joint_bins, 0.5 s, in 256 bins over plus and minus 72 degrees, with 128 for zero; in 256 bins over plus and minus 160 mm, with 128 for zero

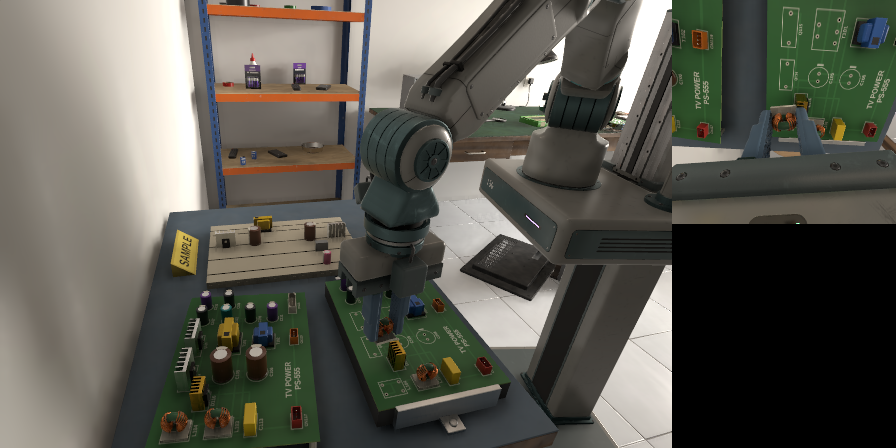R joints -56 52 -21 82 22 50 97, 502 407 96, 0 0 -100, -93 -36 0, 24. Torso joints 563. Camera 592 774 423, -6 -89 -45, -100 5 4

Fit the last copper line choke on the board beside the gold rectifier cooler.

124 137 127 122 132 126 143 1 128
